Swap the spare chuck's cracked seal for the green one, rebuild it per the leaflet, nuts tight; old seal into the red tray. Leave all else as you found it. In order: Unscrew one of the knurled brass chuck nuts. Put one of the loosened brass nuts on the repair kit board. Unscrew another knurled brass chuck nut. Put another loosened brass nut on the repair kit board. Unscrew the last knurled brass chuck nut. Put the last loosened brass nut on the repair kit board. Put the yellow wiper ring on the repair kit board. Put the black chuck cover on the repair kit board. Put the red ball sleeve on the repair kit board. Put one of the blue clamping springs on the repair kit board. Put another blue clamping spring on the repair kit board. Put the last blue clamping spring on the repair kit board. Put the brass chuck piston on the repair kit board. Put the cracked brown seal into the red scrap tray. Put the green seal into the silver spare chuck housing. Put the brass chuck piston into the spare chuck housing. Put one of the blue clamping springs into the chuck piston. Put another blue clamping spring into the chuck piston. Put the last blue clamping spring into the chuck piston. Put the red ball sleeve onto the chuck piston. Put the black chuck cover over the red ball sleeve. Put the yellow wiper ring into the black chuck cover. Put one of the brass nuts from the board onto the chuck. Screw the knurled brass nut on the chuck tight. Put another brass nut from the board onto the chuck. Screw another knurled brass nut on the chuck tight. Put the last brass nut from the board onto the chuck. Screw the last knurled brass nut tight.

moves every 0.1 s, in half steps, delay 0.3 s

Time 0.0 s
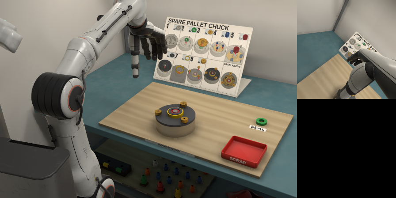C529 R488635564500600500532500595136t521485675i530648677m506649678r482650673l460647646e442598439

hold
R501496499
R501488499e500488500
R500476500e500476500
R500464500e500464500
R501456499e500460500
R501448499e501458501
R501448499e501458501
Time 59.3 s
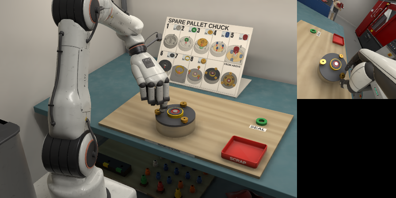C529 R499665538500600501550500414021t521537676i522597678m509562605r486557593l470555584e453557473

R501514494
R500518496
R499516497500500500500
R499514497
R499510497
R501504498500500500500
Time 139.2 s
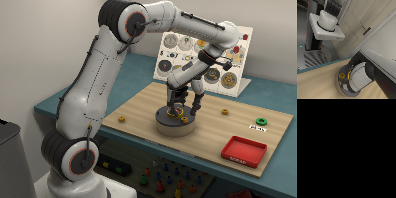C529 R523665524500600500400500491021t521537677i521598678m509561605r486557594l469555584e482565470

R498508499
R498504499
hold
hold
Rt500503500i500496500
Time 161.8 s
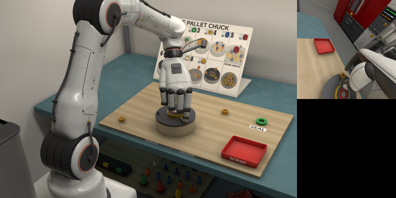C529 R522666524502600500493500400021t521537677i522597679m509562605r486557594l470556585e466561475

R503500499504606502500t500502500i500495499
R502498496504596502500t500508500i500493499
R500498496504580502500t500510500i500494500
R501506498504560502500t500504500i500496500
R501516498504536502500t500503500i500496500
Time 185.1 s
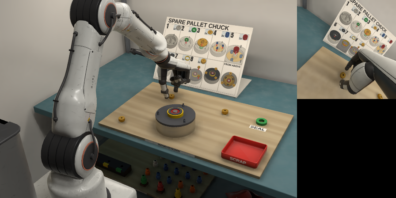C529 R514678592500600500563500578027t522533676i522601678m509561605r486557593l470555585e462562480

R501466423499474502500
R503486417499474502500
R503494417499474502500
R503500417499474502500
R502500419499472502500
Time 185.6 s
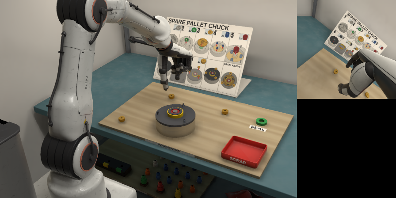C529 R515662580501600501551499586046t522520676i522614678m509561605r486557593l470555585e458555465

R502500419498474504500
R501500423498476504500
R501502428497476501500
R502504439497480501500
R500504445498482504500
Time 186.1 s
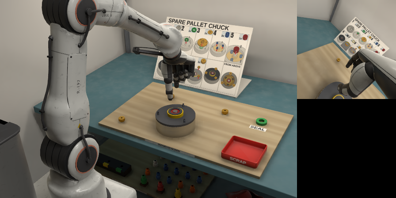C529 R515661559501600501528499596046t522520676i522614678m509561605r486557593l470555585e454551451

R500508445498482504500
R501512453497486501500
R501518466497490501500
R501520482
hold
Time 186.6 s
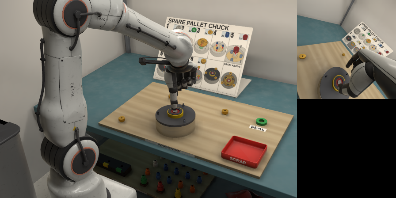C529 R516662542501600501510498600046t522520676i522614678m509561605r486557593l470555585e452550445

R500504496
hold
hold
R500500500500498500500
R500504500
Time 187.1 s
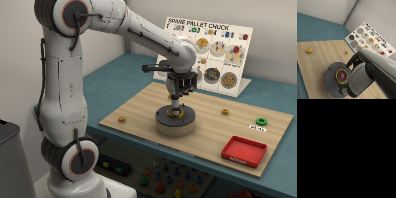C529 R516666538500600500505500600046t522520676i522614678m509561605r486557593l470555585e452550445

R501508498
R501510498
R501510498
R499510497
R498510499
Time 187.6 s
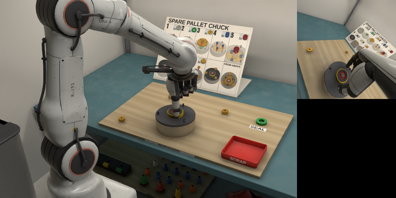C529 R516667538500600500504500600046t522520676i522614678m509561605r486557593l470555585e453550446

R498510499
R498508499
R499506497
R501504498
R501498498
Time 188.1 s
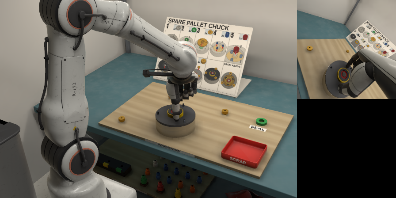C529 R516670538500600500504500600046t522520676i522614678m509561605r486557593l470555585e454550447

Ri499500500
hold
hold
hold
hold
Rt500506500i501494500
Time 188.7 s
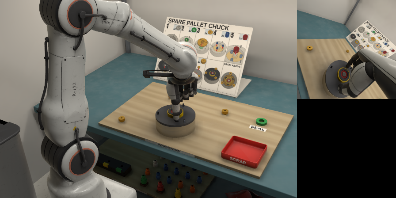C529 R516670538500600500504500600047t522519676i521614678m509561605r486557593l470555585e454550447

Rt500512500i501489500
Rt500503500i501497500m500500499
Rt500505500i500495500m500500496r500500496l500500497
R498500499t500504500i500496500m500499495l501500496
Rm500500495r500500496
Rt500506499i500495499m500500495r500500496l501501496
Ri500494499m500500495r500500496
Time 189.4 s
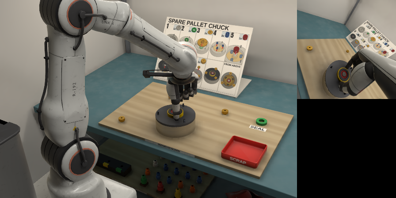C529 R516670538500600500504500600036t522526676i522607678m509562604r486557593l470555584e454550447

Rm500500496r500501496l500501497
Rm500501497r500501497l500501497
Rm500501497
Rm500501498r499502498l500501498
hold
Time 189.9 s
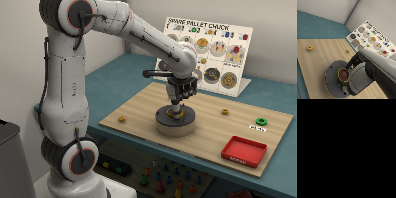C529 R516670538500600500504500600033t521529676i521605678m509561596r486557586l470557578e454550447

hold
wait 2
R501492498
R501484498
R498478499
R500476500
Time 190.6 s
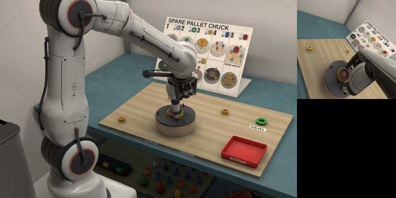C529 R516670538500600500504500600033t521529676i521605678m509563593r486559583l469558575e454550447

R508474507
R518476512
R530482524
R542488532
R548494538
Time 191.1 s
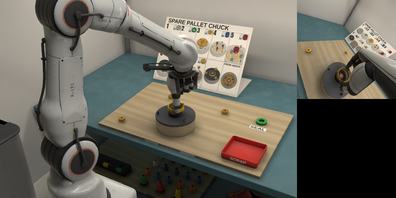C529 R517664539500600501504499600033t521529676i521605678m509563593r486559583l469558575e453550446

R551498540
R559500546
R569504554
R569528557
R563552551
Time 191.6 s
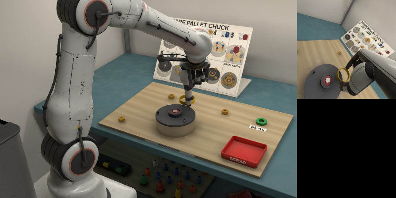C529 R530662549500600500504500600033t521529676i521605678m509563593r486559583l469558575e462552453

R541574534
R517578514
R504562502
R499540497
R497522496
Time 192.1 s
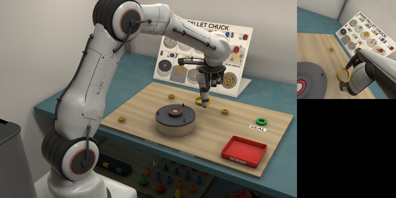C529 R545675561499600499504501600033t521529676i521605678m509563593r486559583l469558575e479562468

R497514496t500504500i501496500
Rt500501500i500499500
Rt500499500i500501500
Rt500499500i500502500
R498500499t500498500i500502500
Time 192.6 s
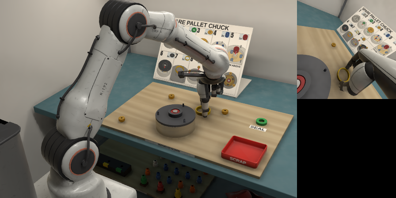C529 R545684561500600500504500600034t521528676i521604678m509563593r486559583l469558575e482565470

Rt500498500i500503500
R498500499t500494500i500507500m500500502r500499502l500499502
Rt500492500i500510500m500499507r500500504l501498504
Rt500492500i500510500m500500508r500500505l501497504
Rt500494500m500500508r500500505l501498504
Ri500504500m500500505l501499503
Rt500499500m500500504r500500503
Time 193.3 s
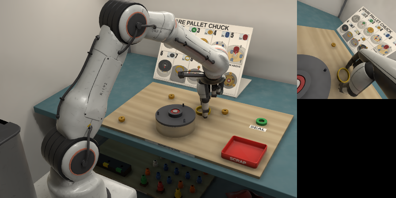C529 R545684561500600500504500600043t521522676i521611678m509562596r486558585l469557577e482565470

Rt500501500r500500503l500500502
Rt500505500i500497500r500499503l500501503
Rt500508500i500493500m500500496r500499498l500501499
Rr500500496l501501496
Ri501495500m500500495l501501496
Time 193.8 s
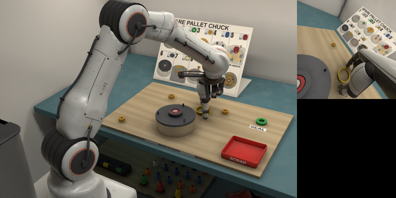C529 R545684561500600500504500600051t521517676i521617678m509562605r486558591l470555582e482565470

Rt500502500m500500495r500500496l501501497
Rt500499500r500501497l500501498
R498498499i500500501
R499490497t500498500m500500501r500500501l500500501
R499476497t500504500i500497500m500500502
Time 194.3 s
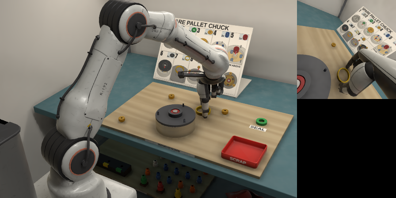C529 R545684562500600500504500600041t521524676i522610678m509562599r486558588l470556579e482565470

R498456499t500501500i500499499m500500508r500499507l501499506
R496442498l501499506
R497458496r500499504l501499504
R499484497r500500502
hold
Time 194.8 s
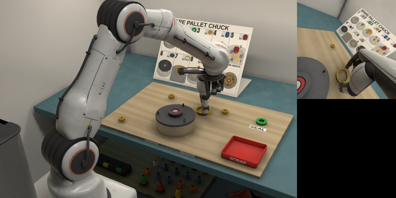C529 R545679561500600500504500600039t521525676i522608678m509562600r486558589l470556580e480564469

hold
hold
R499488497
R496476495
R486456488
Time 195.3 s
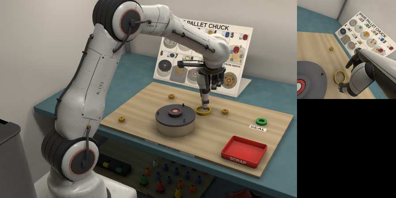C529 R545674561500600500504500600041t521524676i522609677m509562605r486557594l470555584e479562468

R471446477
R450452459
R434470445
R431486443
R437496449
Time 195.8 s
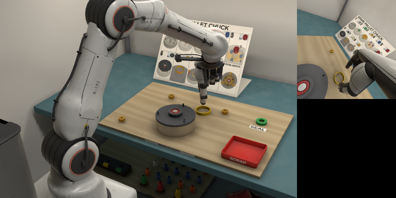C529 R542666559500600501504499600041t521524676i522609677m509562605r486557594l470555584e474559463

R446502457
R451502461
R456506464
R459510466
R471514475
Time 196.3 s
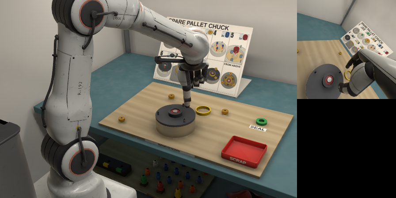C529 R525662545501600501505499600041t521524676i522610677m509562605r486557594l470555584e459551451

R484514484
R492510493
hold
hold
hold
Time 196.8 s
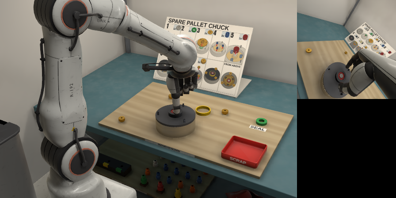C529 R516665538501600501504499600041t521524676i522610677m509562605r486557594l470555584e452550445

R501500498
R501504498
R500508500
R498508499
R498508499
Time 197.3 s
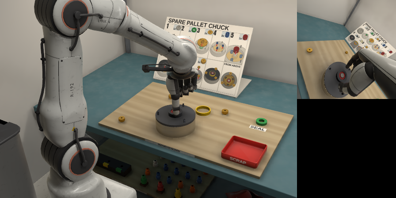C529 R516665538500600500504500600041t521524676i522610677m509562605r486557594l470555584e452550445

R499510497
R501510498
R501510498
R498508499
R498506499
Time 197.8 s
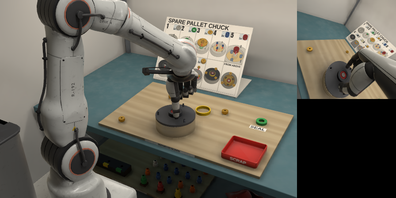C529 R516668538500600500504500600041t521524676i522610677m509562605r486557594l470555584e453550446

R498504499
R501504498
R499498497t500506500i500496500
Rt500512500i500490500
R500498500t500512500i500489500
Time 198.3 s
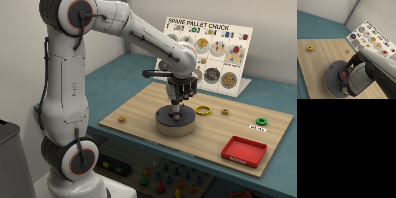C529 R516670538500600500504500600041t521524676i522609677m509562605r486557594l470555584e454550447

Rt500504500i500490500
Ri500501500
Rt500503499i500500499m500500497r500500497l500500498
Rt500505499i500499499m500500495r500500496l500500497
Rt501510498i501491499r500500496l500500496
Rt501515497i502486498m500500495r500500496l501501496
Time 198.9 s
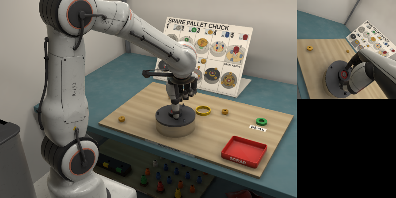C529 R516670538500600500504500600029t521531677i522601678m509562605r486557594l470555584e454550447

Rt501515497m500500496r500500496l501501496
Rt501516497i501486497m500500496r500500496l501501497
Rm500500496r499501496l500501497
Rt501516497m500500496r499501496l500501497
Rm500500496r500501496l500501497
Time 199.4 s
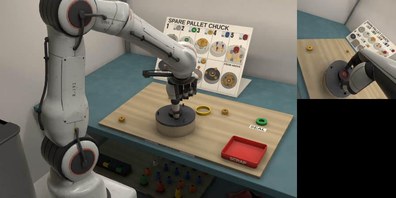C529 R516670538500600500504500600027t522533676i522601678m509562598r486557588l470556579e454550447

Rm500500496r500501497l500501497
hold
Rm500502498r499502498l500501498
hold
hold
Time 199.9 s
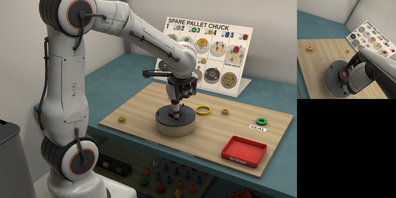C529 R516670538500600500504500600026t521534676i521600677m509562591r486558582l469558574e454550447

R501492498m500500499r500502499
R501484498
R500478500
R498476499
R499472497
R498470499
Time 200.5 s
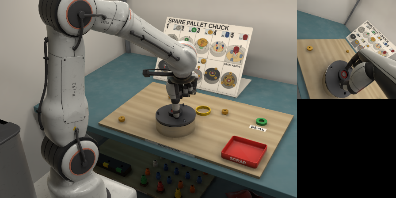C529 R516669538500600500504500600027t521534676i521601677m509564589r486561580l469559572e454550446

R493472508
R486476517
R476480530
R467486539
R463492546
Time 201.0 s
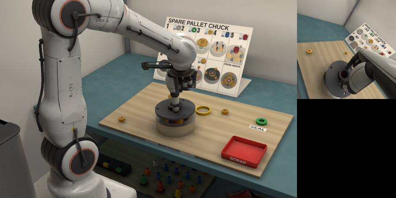C529 R516663538500600500504500600027t521534676i521601677m509564589r486561579l469559572e451550444

R462494548500500500500
R456496555
R448496565
R439498574
R437506577
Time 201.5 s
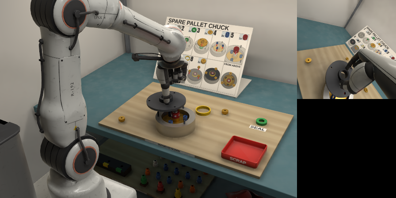C529 R507660549500600499504501600027t521534676i521601677m509564589r486561579l469559572e451550446

R442532571
R455556557
R473572533
R490570510
R498556499
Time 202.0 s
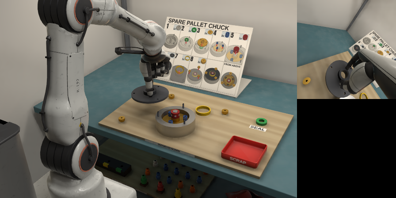C529 R492663568500600498504501600027t521534676i521601677m509564589r486561579l469559572e452551455

R500532496
R500516496
R502510496t500512498i502489498
Rt500504499i501496499
Rt500499500i500501500
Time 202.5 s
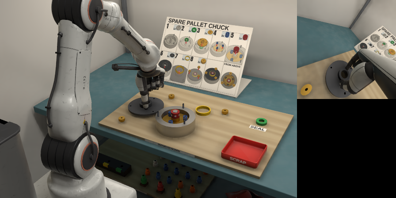C529 R488680573500600499504501600027t521534676i521601677m509564589r486561579l469559572e456554465

Rt500499500i499501500
Rt500498500i500502500
Rt500498500i500502500
Rt500493500i500506500m500499503r500499502l500499502
Rt500492500i500509500m500499508r500500505
Rt500493500i500510501m500499508r500498505l500499506
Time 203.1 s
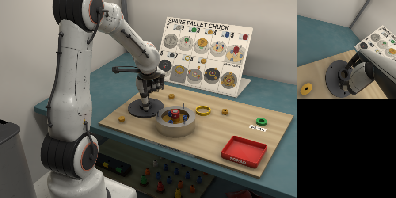C529 R488682573500600500504500600030t521532677i521603677m509564589r486561579l469559572e457555465

Ri500507501m500500509r500497509l502496506
Rt500499500i500505501m499500508l501498508
Rm499499507r500501505
Ri501502500r500500503l500501504
Ri501500500m500500502r500500503
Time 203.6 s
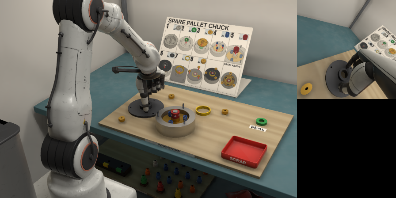C529 R488682573500600500504500600043t521523677i521613678m509562599r486558588l469555579e457555465

Rr500499502l501500502
Ri500499499
Ri500498499r500499501
Ri500497500
hold
Ri499496500
R499490497t500506500i500494500m500500499r500500499l500500499
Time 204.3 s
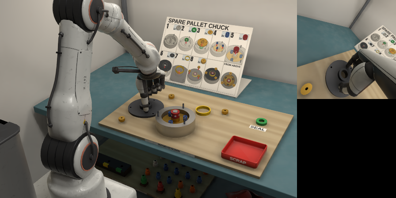C529 R488682573500600500504500600043t521523676i522613678m508562605r486557594l470556585e457555465

R501474498t501511499i501491499m500500495r500500496l500500496
R502448496t501515498i501487499r500500496l501500496
R509428489t501515498i501487498m500500495r500500496l501501496
R525422468t499499501i499500501m500500505r500500503l500500503
R542430445i499503501m500500506
R555456425t500499500i500497500m500500503r500501502l500500502
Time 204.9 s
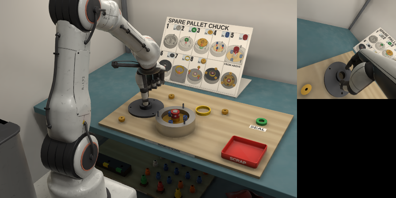C529 R488674573500600500504500600024t522536675i522600677m509562600r486557590l470556581e455553462

R564482417t500499500i499499500m500500501r500500501l500500501
R563498418t501503500i500498500
R555500430t500497501i499501501
R546502438
R542502445
